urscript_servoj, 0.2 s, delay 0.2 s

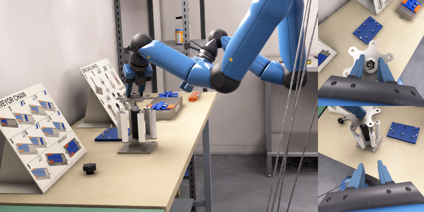R joints 13 -12 136 27 -93 143, 437 -198 208, 54 33 -78, 53 -85 0, 36. L joints -22 27 88 21 -85 146, 610 -84 212, 30 -51 -81, -87 -50 0, 36. Torso joints 796. Base. Camera 145 1692 517, 20 -96 -19, -98 -20 -5
servoj([0.2344, -0.2157, 2.3727, 0.4644, -1.6306, 2.5033]) # right
rq_move(157) # right
servoj([-0.3816, 0.4661, 1.5406, 0.3722, -1.4914, 2.5449]) # left
rq_move(158) # left
set_torso([0.796])
set_base([0.000, 0.000, 0.0000])

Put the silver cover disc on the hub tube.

servoj([0.2353, -0.2171, 2.3729, 0.4648, -1.6300, 2.5023]) # right
servoj([-0.3799, 0.4589, 1.5199, 0.3763, -1.4671, 2.5296]) # left
rq_move(183) # left
set_base([0.000, 0.000, 0.0001])
